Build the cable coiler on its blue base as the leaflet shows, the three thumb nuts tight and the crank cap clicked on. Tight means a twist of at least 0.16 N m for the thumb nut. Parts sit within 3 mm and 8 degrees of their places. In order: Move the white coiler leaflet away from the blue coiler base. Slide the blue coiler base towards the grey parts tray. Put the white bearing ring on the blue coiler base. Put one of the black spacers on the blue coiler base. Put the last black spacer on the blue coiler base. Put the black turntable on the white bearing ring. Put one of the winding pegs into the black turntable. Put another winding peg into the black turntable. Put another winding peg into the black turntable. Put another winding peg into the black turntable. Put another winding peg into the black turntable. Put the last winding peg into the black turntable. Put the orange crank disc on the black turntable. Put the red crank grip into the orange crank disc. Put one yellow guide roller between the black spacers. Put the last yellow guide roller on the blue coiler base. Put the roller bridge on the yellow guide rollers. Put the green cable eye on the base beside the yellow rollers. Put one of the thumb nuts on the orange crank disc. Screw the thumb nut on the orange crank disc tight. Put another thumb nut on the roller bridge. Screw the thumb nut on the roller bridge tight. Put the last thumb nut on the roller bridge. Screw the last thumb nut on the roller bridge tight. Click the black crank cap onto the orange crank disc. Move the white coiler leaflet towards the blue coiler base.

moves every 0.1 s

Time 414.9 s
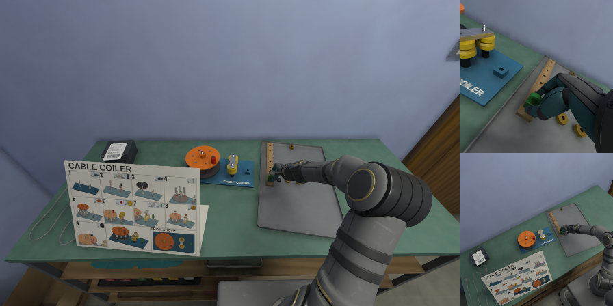C543 R545659384466594505516500599005t513526604i513550606m505537563e563565297

Rt500501500i500498499m500500499
Rt501505499i501494498m500500498
Rt501510497i501491496m500500497
R500499500
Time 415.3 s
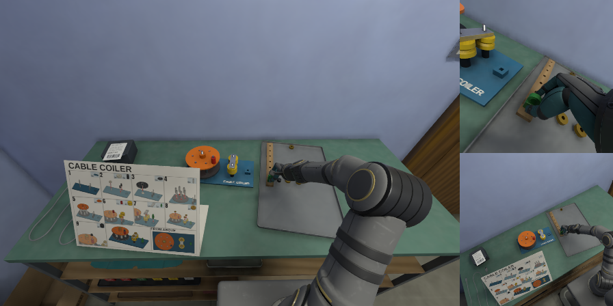C543 R545659384466594505516500599003t513527604i513549605m505537561e563565297

R500495500t501511497i502490497m500500497
R500488500
R500477500500502500500m500500497
R501465500500504500500
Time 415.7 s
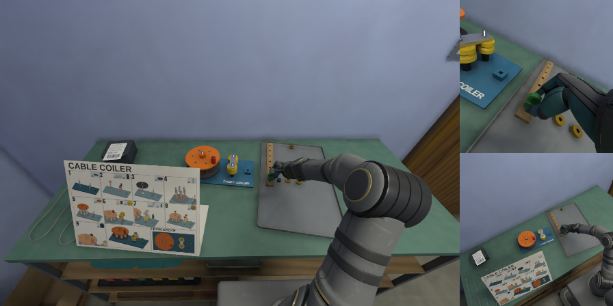C543 R545655384466594506517500599003t513527604i514549606m505537558e561563296

R500452500500509500500
R499442500500514500500m500500497
R496440500500519500500
R493443501500522500500
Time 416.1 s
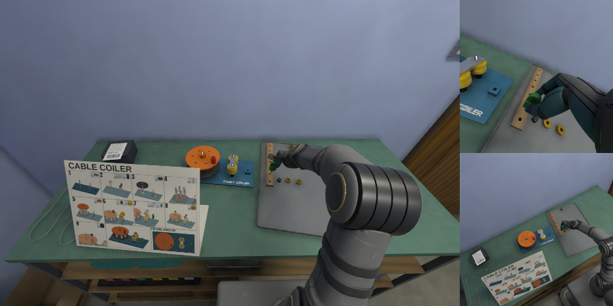C543 R545641384467594509528500596003t513527604i514549606m506537555e547555289

R490453502500523500500m500500498
R487464505500524500500
R482478507500524500500
R477490509500524500500
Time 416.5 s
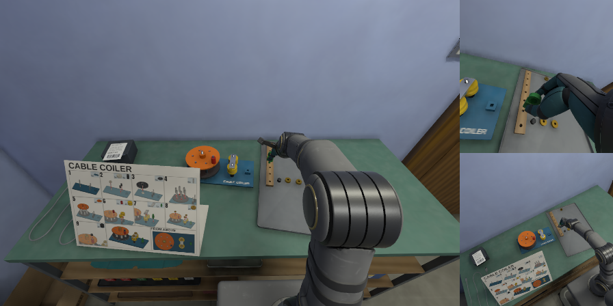C543 R541629386470594516551501586003t513527604i514549606m506537553e536552283

R471503511501524500500
R467513512501524500500
R468518512501522500500
R472520510501519500500
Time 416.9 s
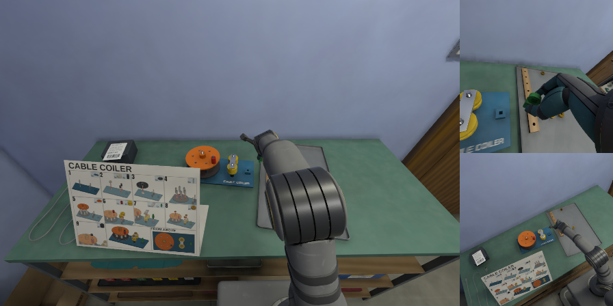C543 R531632390476594524572501569003t513527604i514549606m506537553e525555286

R481516507501515499500t502510497m500501499
R489512504501510499500
hold
hold
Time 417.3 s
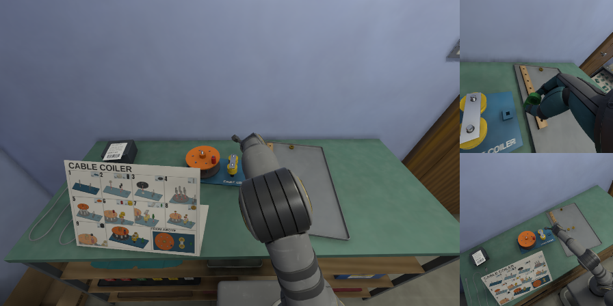C542 R528632392479594527579500561003t513527604i514549606m506538552e518556290

hold
hold
hold
B500496500
B500484500
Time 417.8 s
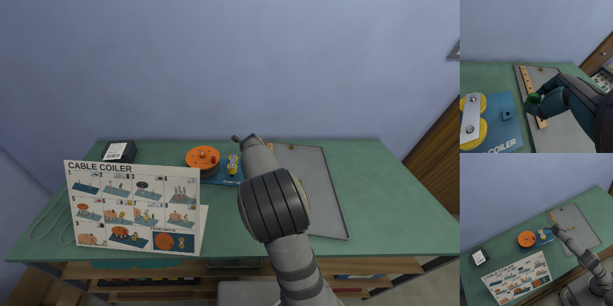C542 R528632392480594527579499561003t513527604i514549606m506538552e518556290

B500471500
R504499500500501501500 B500467500
B500475500
hold
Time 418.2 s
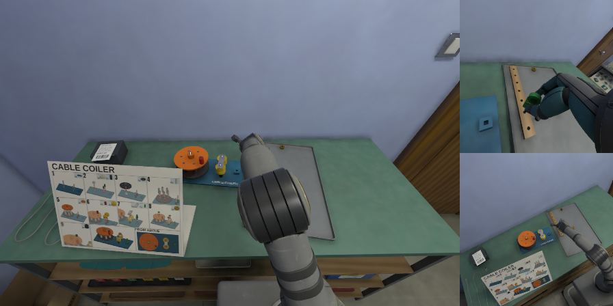C542 R527635397479594527579500562003t513527604i514549606m506538552e518559295

R497500500
hold
hold
Rt503511497
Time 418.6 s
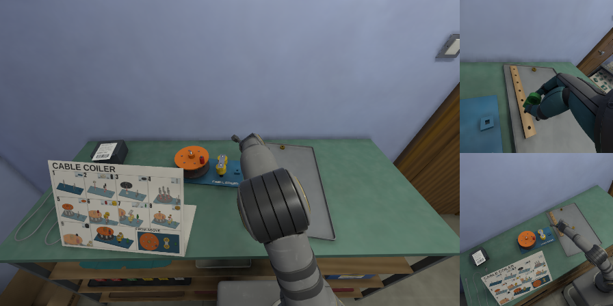C543 R528637386479594527580500560003t513527604i514549606m506538552e518562284

hold
hold
R499500501500502500500
R496500502500504500500
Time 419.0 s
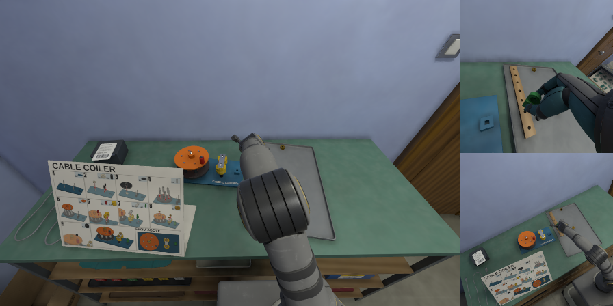C542 R527631387479594528580500560003t515528604i514549606m506538552e516555285

R490503504500508500500
R483506506500512500500
R477511509500517500500t500510497
R472515510500520500500
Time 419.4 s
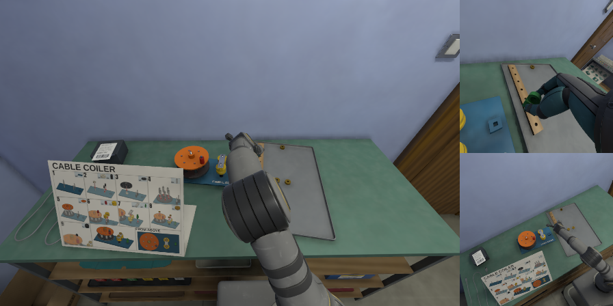C542 R521633389483594530587500549003t515528604i514549606m506538552e511559287

R472517510500523500500
R473519509500524500500
R477519508500524500500
R480519507500524500500
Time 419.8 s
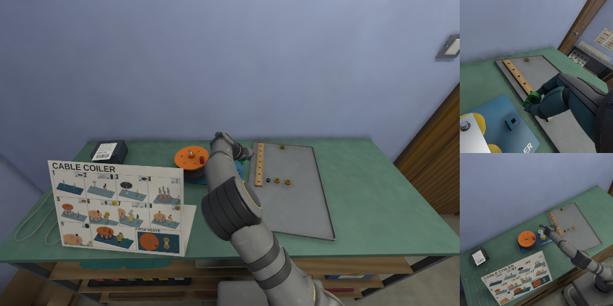C543 R516644390490594533596500528003t515528604i514549606m506538552e503576291

R484518505500523500500
R487518504500523500500
R491516502500521500500
R494514501500519500500
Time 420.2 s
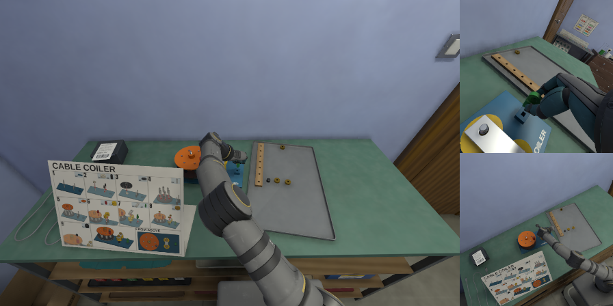C543 R511651392500594534600500501003t515528604i514549606m506538552e500588298

R497510501500515500500
R499507501500510501500
hold
R501502500
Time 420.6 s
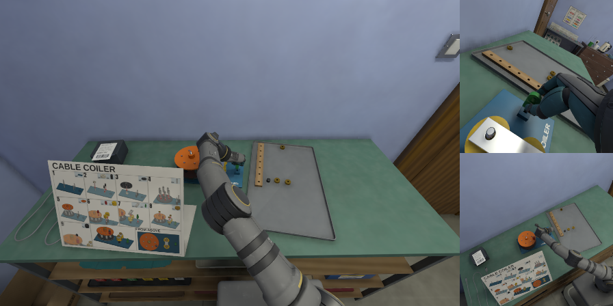C543 R510653392503594534600500490003t515528604i514549606m506538552e501594302

R501500500500501500500
hold
hold
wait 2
R501500499499500497500
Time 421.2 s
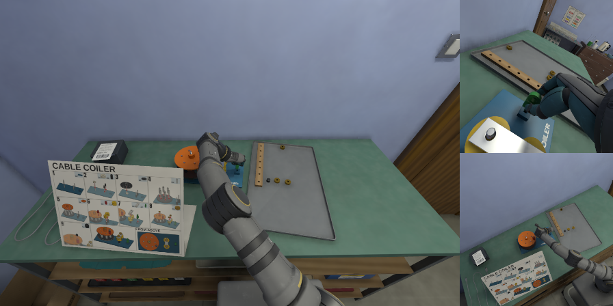C543 R510653392504594534599500489003t515528604i514549606m506538552e501594302

R501501499498500495500
R501502499498500495500
R501503500
R501503500
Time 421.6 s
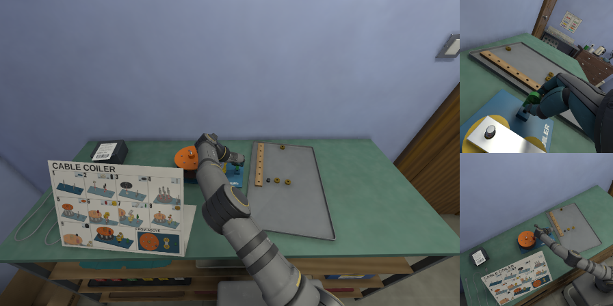C543 R510654392508594532599495489003t515528604i514549606m506538552e501596303

R501504500
R501504500
R501505500
R501506500
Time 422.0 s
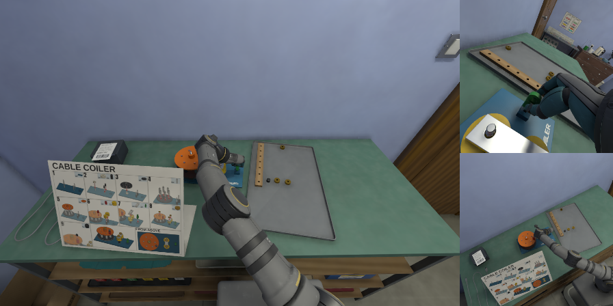C543 R510655392509594532599495489003t515528604i514549606m506538552e500597303

R500506500
R500506500
R501506500
R501506500
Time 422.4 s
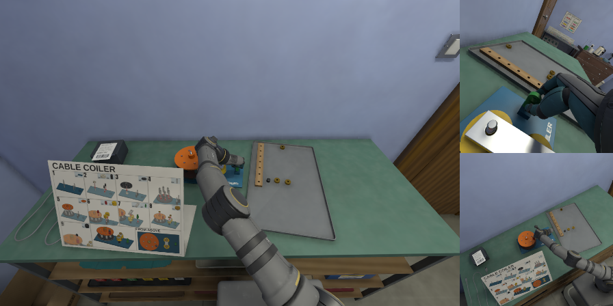C543 R510657392508594532599495489003t515528604i514549606m506538552e500598303

R501506500
hold
hold
hold
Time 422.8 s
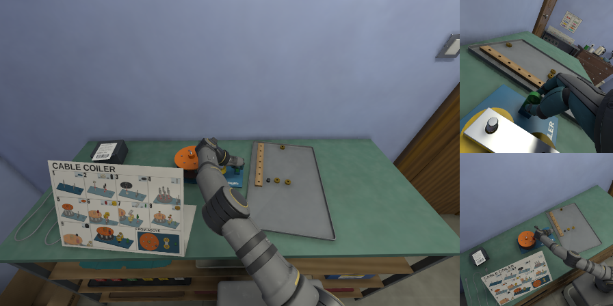C543 R510659392508594532599495489003t514528604i514549606m506538552e500599303

Rt500510497i501489496
hold
R501500499
R502501499
hold
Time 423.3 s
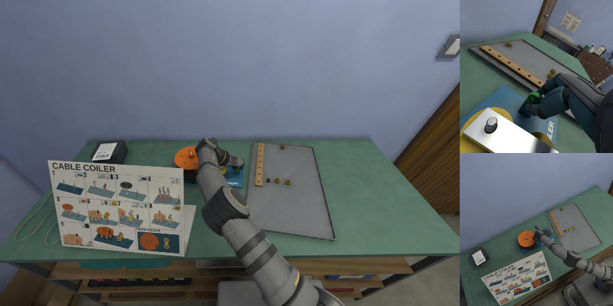C542 R509652393508594532599495489003t514528604i514549606m506538552e499592305

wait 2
Rt500507498i501492497
Rt500502499i500497499
R501500500t500499500i500501500
Rt500499500i500502500
R501500500t500499500i500502500
Rt500498500i500502500
Rt500494500i500506500m500500501
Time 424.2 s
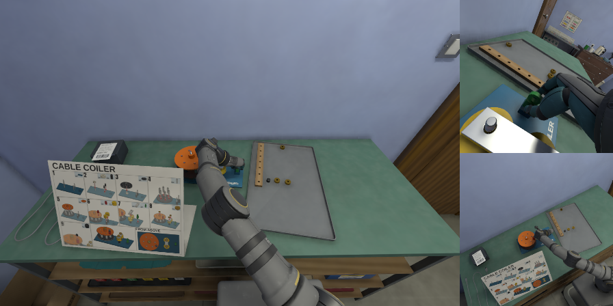C543 R510659392508594532599495489008t514525604i514552606m506538552e500599303

Rt499489500i499511500m500500502
Rt499489500i499512500m500498506
Rt499493500m500499507
Rm500499506
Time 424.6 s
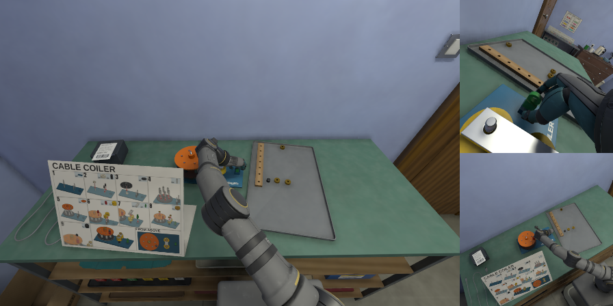C543 R510659392508594532599495489023t513514605i513564606m506536559e500599303

Rm500500505
hold
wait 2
R501499500
R501498500
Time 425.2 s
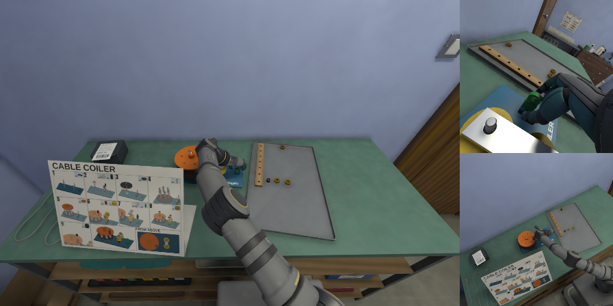C543 R510659392508594532599495489024t513513605i513565606m506536562e500599303

R501494500
R501489500
R501478500
R503467501500499500500
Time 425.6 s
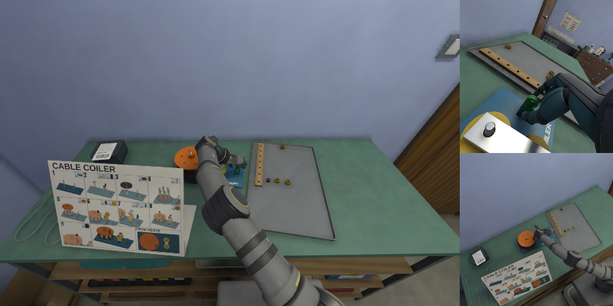C543 R511656392508594532599495489024t513513605i513565606m506536562e500597303

R510459507503495500500
R520458514506490500500
R533465524508488501500
R543473532508488501500
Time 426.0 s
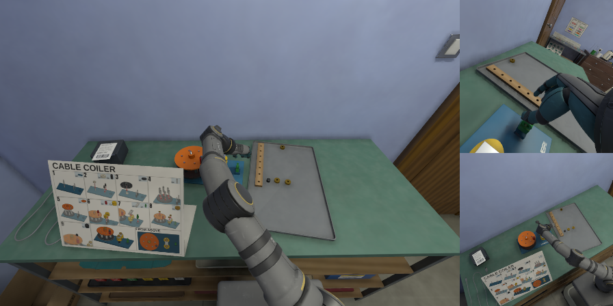C543 R516643397505592538600496498024t513513605i513565606m506536562e502590301

R550481538507489501500
R551486539507489501500
R545490535507489501500
R536493528508489502500
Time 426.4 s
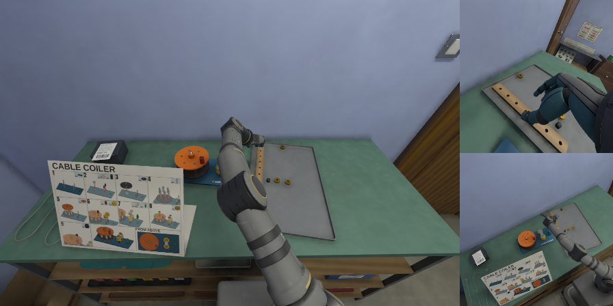C543 R531639408499589545599497510024t513513605i513565606m506536562e509587304

R524496518507490502500
R513498509505492502500
R506499503503495501500
hold
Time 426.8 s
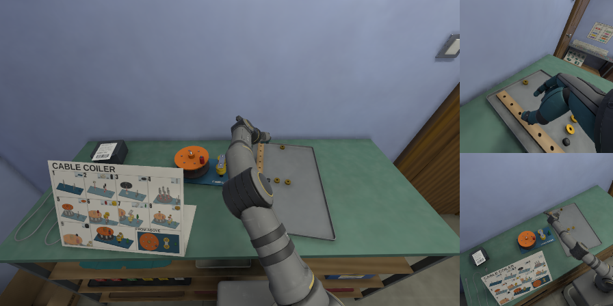C542 R534631413493587549598498517024t513513605i513565606m506536562e511578306

hold
hold
hold
B500496500
B500484500
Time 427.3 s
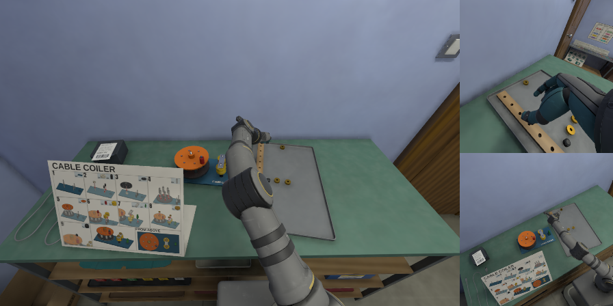C543 R535638412493587549598497518024t513513605i513565606m506536562e512584305

B500472500
B500467500
B500474499
hold
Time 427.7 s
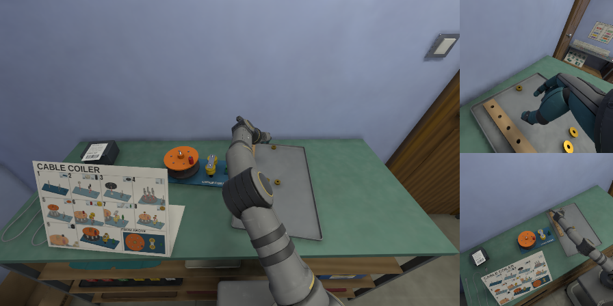C543 R536640416493587549599498517024t513513605i513565606m506536562e511586308

hold
hold
hold
hold
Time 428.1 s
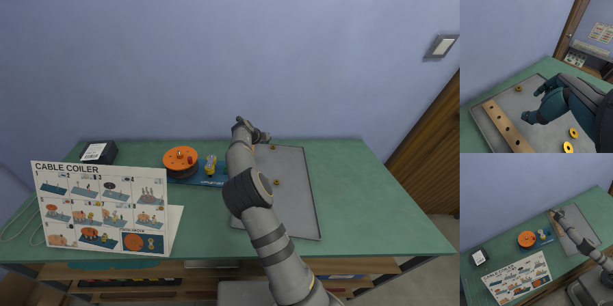C543 R534638416493587549598498518024t513513605i513565606m506536562e511585308

hold
hold
R502500501501499500500
R504500502502497501500
R512503509504494501500
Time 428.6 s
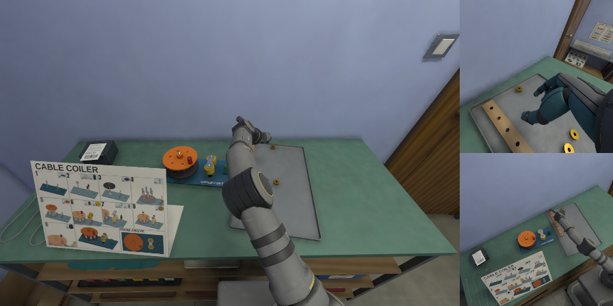C543 R534639416493586550598498519024t513513605i513565606m506536562e510585308

R522506517506491502500
R534513526507490503500
R543519533507489503500
R547526536507489504500
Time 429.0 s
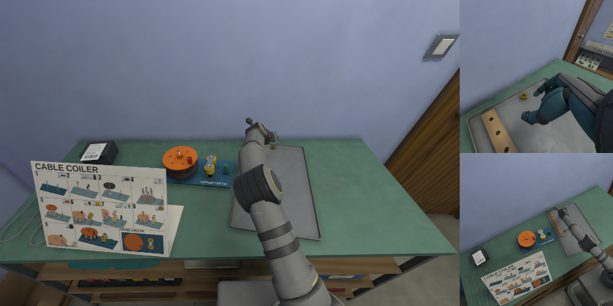C543 R544643424485583554596499529024t513513605i513565606m506536562e516586312

R548531537507489504500
R543533532508489504500
R536532526507490503500
R524528517506491503500
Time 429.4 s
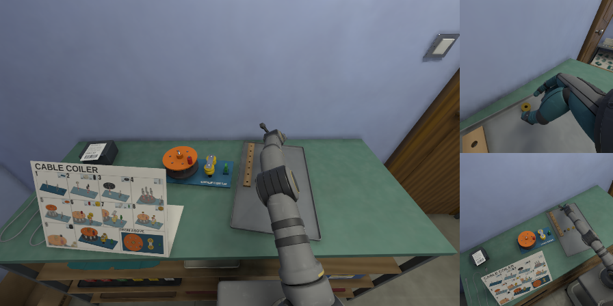C543 R556654434475578557592500540024t513513605i513565606m506536562e529596320

R515521510505493502500
R508513505
R503506502502498501500
hold
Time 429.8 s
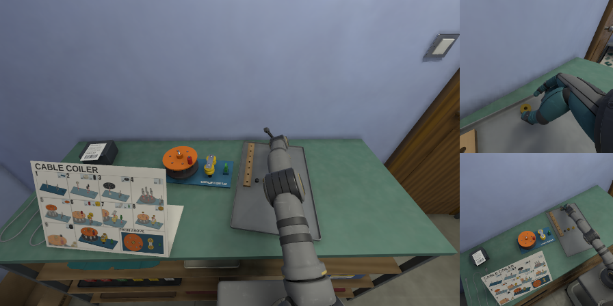C543 R558658436472576559590500544024t513513605i513565606m506536562e534600322

hold
hold
R501503501
R501506503
R500512507
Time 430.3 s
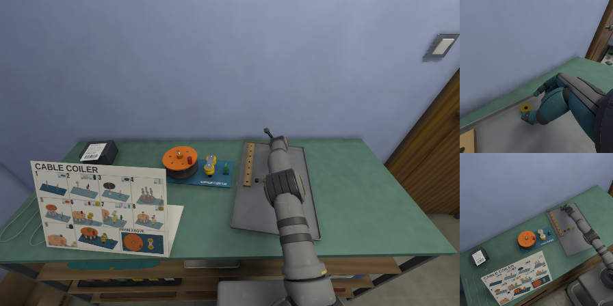C543 R559660436471576559590500544024t513513605i513565606m506536562e535601322

R500516510
R500521511
R500522510
R500519507
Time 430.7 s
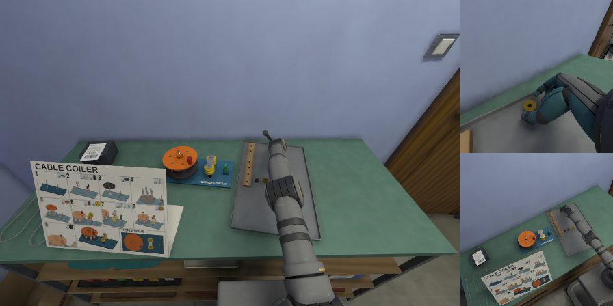C543 R558665439471576559590500544024t513513605i513565606m506536562e537609324

R500515504
hold
hold
hold
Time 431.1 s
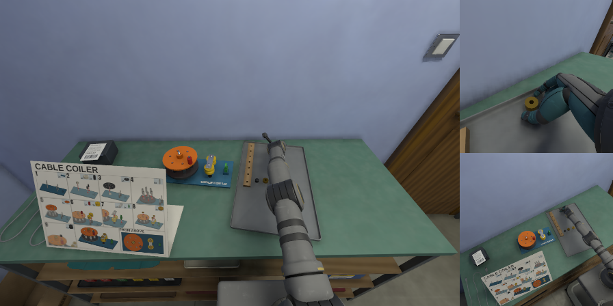C543 R558669440471576559590500544024t513513605i513565606m506536562e538614324

hold
Rt500503500i500497500
Rt500506500i500495500
Ri500494500
Rt499505500i500494500
Rt499504500i500494500
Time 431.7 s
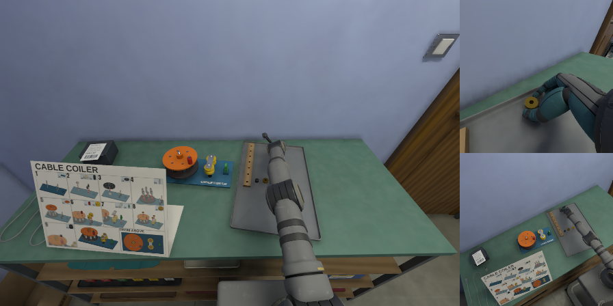C543 R558669440471576559590500544017t513519605i513560606m506536562e538614324

Rt499504500i500494500
Rt499505500i500494500
Rt499503500i500497500
Rt500504499i501495498
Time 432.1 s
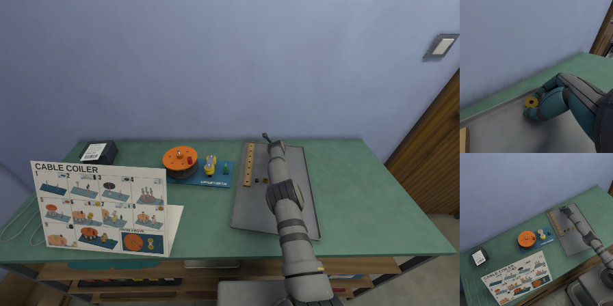C543 R558669440471576559590500544012t513521605i513556606m506536562e538614324

Rt500508498i501491497m500500498
R500500500t500512497i501488496m500500497
R500495500
R500490500500499500500t500510498i501491498m500500497
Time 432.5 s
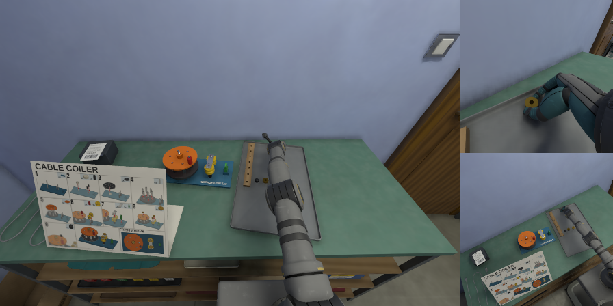C543 R558669440471576559590500544011t513521605i513554605m506536560e538614324

R500485500500495500500t500507499i501494499m500500497
R498481498500490501500t500506499i501495499
R493477495500485501500m500500498
R485473491500481500500m500501498
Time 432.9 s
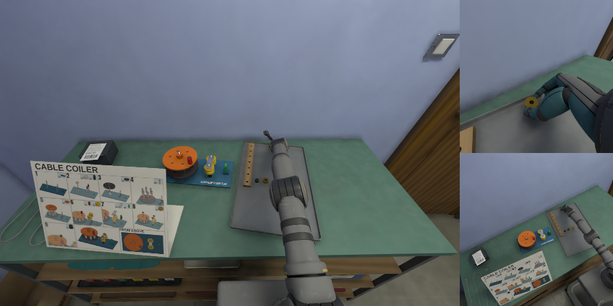C543 R558664440466576556586501551011t513521605i513554606m506536557e540608324

R473470485501478500500
R462467480501476500500
R452466475500477500500t501507498i501493498
R446466472500478500500t501508498i501492498m500500499
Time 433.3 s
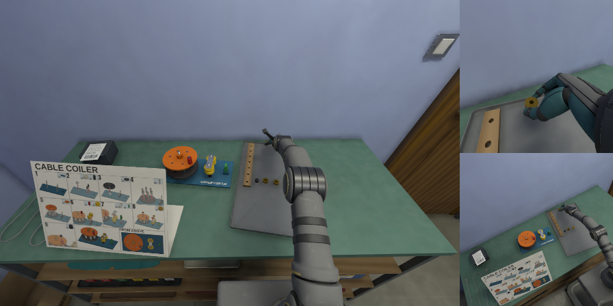C543 R548655434454575548572500569012t513521605i513554606m506537556e545593319

R443468470500480500500t500510497i501491497m500500498
R442470468500482500500t500511497i501490497
R442473467500484500500t501512497i502489497
R443477467499485500500m500500499
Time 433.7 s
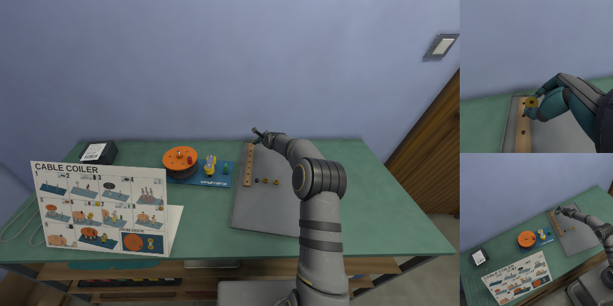C543 R530645425446575538557499582011t513522604i513554605m506537554e546580312

R447482470499487501500t501511497
R453486474499489501500
R465491480500491501500
R475494486500493500500t501509498i501490497
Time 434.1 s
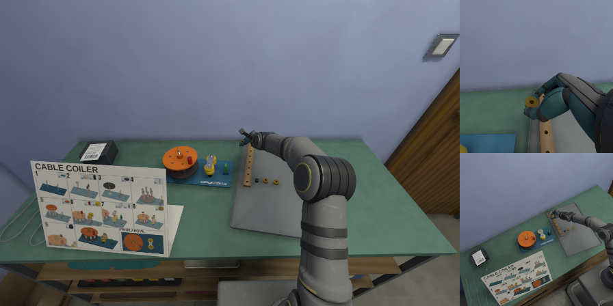C543 R514640416442575531546500589011t513522604i513554605m506537553e545574307

R487497492t500506499i500494498
Rt500505499i500495499m500500501
Rm500500502
hold
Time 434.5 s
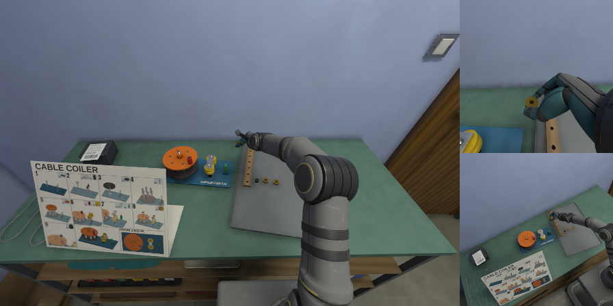C543 R511640414441575529543499590012t513521604i513555605m506537553e545573307

Rm500500502
hold
B500501500
B500508500
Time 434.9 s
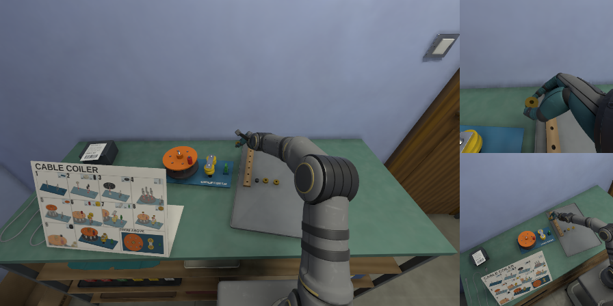C543 R511640414441575529543500590012t513522604i513555606m506537556e545573307

B500522500
B500537500
B500549501
B500557501
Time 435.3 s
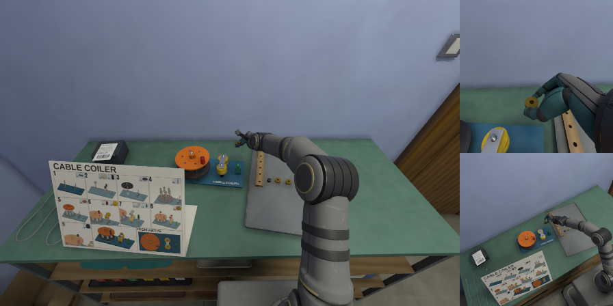C542 R507631411440575528542500591012t513522604i513555606m506537556e545564304

B500559501
B500557500
B500550500
B500538500
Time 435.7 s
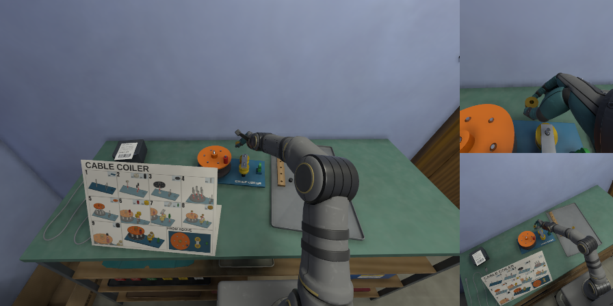C543 R508632415441575529543500590012t513522604i513555606m506537556e544565308

B500523500
hold
hold
hold
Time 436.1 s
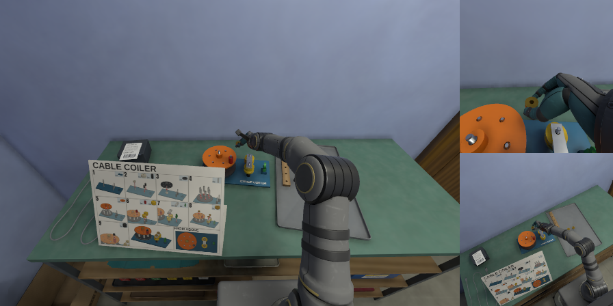C543 R513637417441575529544500590012t513522604i513555606m506537556e546570310

hold
R499499499500498500500
R498497498500496500500
R489492494500493500500
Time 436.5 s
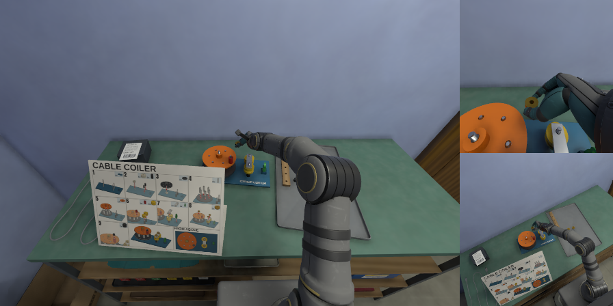C543 R512637417441575528542500591012t513522604i513555606m506537556e547571310

R478486489500490500500
R464481482500488500500
R455479477500486500500
R453485476500485500500
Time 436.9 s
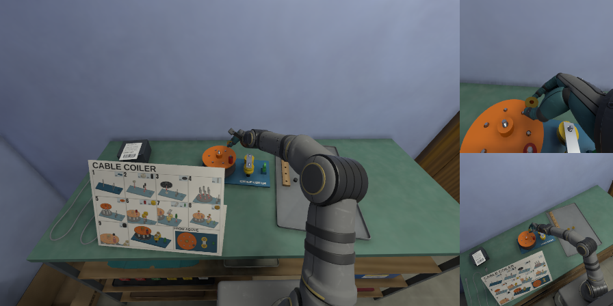C543 R501632411437575520530499595012t513522604i513555606m506537556e548569308

R458495478499485500500
R471505484499488500500i501493498
R483510491500491500500t500505499i501494498
R492508496
